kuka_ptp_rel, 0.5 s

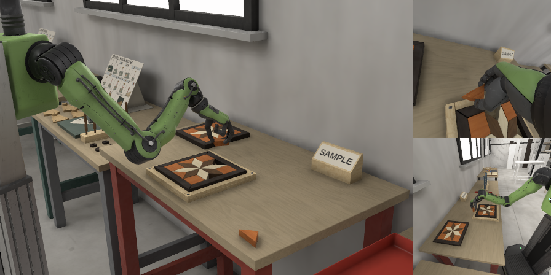R joints 19 30 103 -100 57, 528 -399 88, 5 3 -100, 50 -86 0, 32, tips 15 24 124, 25 73 126, 6 70 125, -10 44 56. Torso joints 733. Base. Camera -798 -1305 683, 76 55 -34, 58 -82 -4

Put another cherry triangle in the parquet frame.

PTP_REL {A1 -8.70, A2 6.51, A3 4.11, A4 -6.14, A5 17.24}
GRIP(17.3)
